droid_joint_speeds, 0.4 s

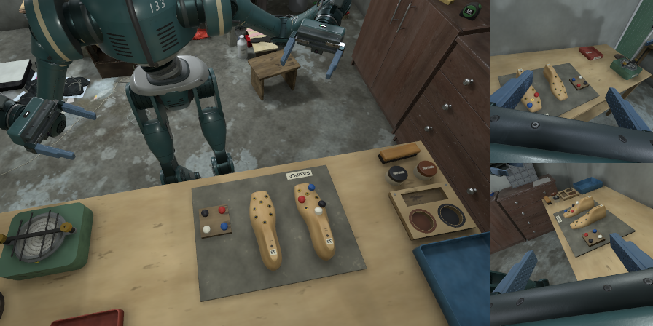R joints 13 31 18 131 -83 90 -29, 371 -180 1106, 32 88 -35, 94 -34 2, 110. L joints -26 45 66 124 -64 77 -36, 333 392 1144, 73 -63 -28, -65 -76 0, 110. Torso joints 417. Base. Camera 851 128 1599, -52 9 -85, 23 97 -4

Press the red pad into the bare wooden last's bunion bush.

[-0.01, 0.00, 0.01, 0.00, 0.01, 0.00, 0.00, 0.00, 0.00, 0.00, 0.01, 0.01, 0.00, 0.00, 0.01, 0.00, 0.000, 0.015, 0.149, -0.012]
